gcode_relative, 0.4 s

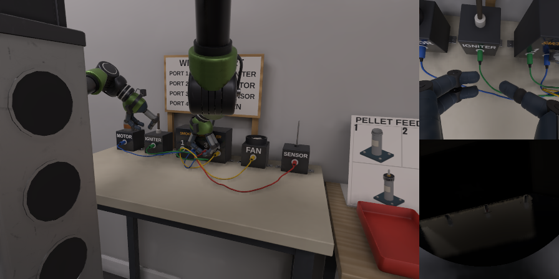R 582 -11 31, 10 -6 -99, -13 -99 5, 5, tips 0 -10 126, 12 13 129, -12 12 131. L 519 200 127, 52 -3 -85, -3 -100 2, 26, tips 0 22 130, 12 -21 131, -12 -21 130. Base. Camera -303 -366 312, 91 34 -22, 35 -93 2

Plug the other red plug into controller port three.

T1 G91 G1 X-3.7 Y-0.8 Z-1.5 A0.0 B0.0 C0.0 S0.0
T2 G91 G1 X1.3 Y0.1 Z-0.8
M100 (base) 0.7 0.0 0.0
